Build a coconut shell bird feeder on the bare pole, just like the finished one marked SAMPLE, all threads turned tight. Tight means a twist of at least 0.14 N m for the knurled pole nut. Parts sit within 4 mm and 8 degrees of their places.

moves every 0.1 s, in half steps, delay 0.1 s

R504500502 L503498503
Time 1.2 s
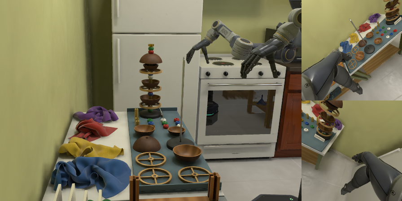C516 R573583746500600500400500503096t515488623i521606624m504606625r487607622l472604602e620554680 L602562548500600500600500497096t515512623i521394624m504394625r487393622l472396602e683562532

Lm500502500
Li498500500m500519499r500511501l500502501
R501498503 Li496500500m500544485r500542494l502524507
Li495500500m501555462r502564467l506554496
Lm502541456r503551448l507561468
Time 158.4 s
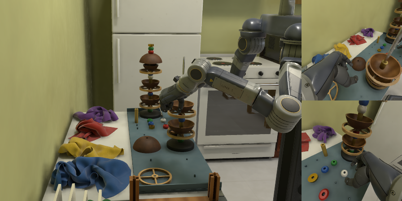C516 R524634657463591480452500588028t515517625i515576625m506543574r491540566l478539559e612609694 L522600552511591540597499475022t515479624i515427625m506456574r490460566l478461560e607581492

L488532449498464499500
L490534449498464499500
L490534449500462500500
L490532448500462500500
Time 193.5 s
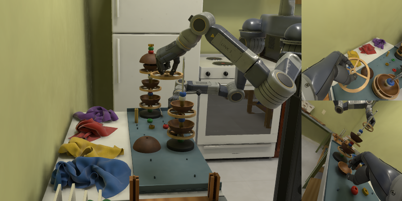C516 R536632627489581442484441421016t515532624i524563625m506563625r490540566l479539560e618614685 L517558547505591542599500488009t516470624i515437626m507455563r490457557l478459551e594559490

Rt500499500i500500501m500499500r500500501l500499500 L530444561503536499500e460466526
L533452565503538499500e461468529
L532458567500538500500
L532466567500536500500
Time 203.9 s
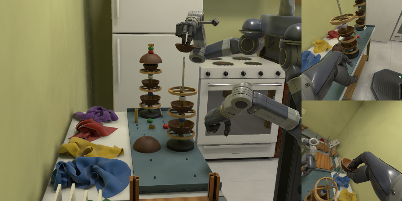C516 R538541592479581445472441424000t515538624i524551625m506554625r490543556l478542551e567564701 L568616542526591533579500438019t515477625i516429625m506457574r490460566l478461560e641606507

R504506486500502500500
hold
hold
hold
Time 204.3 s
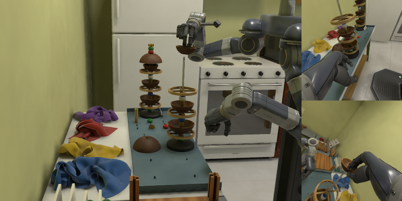C516 R538542588479581445471442424000t515538624i525551625m506554625r490543556l478542551e565561699 L568616542526591533579500438019t515477625i516429625m506457574r490460566l478461560e641606507

hold
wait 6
R500500500501500498500
R498500499501500494500t502515494
R498500499501500492500
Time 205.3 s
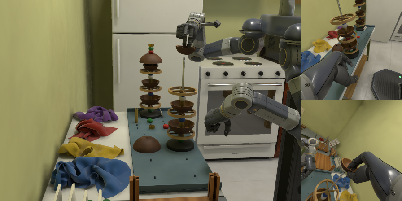C516 R538542589479581446470442424000t515538624i525551625m506554625r490543556l478542551e565562699 L568616542526591533579500438019t515477625i516429625m506457574r490460566l478461560e641606507

R498502499502500490500
R498504499502500490500
R498504499501500492500
R500502500
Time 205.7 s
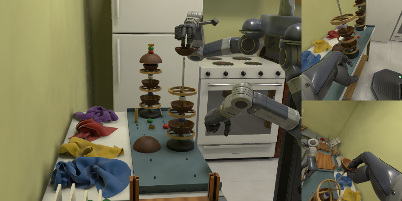C516 R537543588485583447466445424000t515538624i525551625m506554625r490543556l478542551e564561698 L568616542526591533579500438019t515477625i516429625m506457574r490460566l478461560e641606507

hold
hold
hold
Rt503515494m499493496
hold
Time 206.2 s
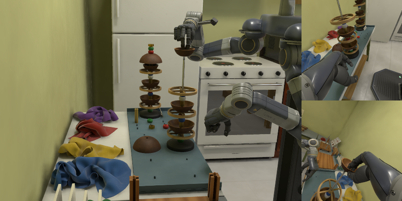C516 R537543588487584447465446423000t515538623i525551625m506554625r490543556l478542551e564561697 L568616542526591533579500438019t515477625i516429625m506457574r490460566l478461560e641606507

hold
R502500501
R502502501
R502504501
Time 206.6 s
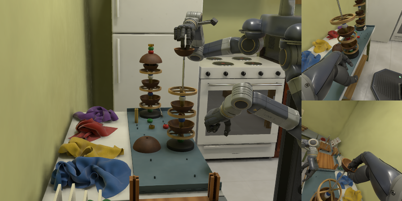C516 R537544588487584447465446423000t515538623i525551625m506553625r490543556l478542551e564561697 L568616542526591533579500438019t515477625i516429625m506457574r490460566l478461560e641606507

R502506501
R502508501
R502508501
R502506501
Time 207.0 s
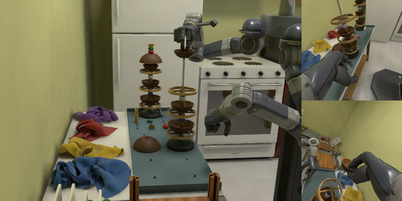C516 R537545588487584447465446423000t516538623i525551625m506554625r490543556l478542551e564562697 L568616542526591533579500438019t515477625i516429625m506457574r490460566l478461560e641606507

R504506502
R504504502
hold
hold
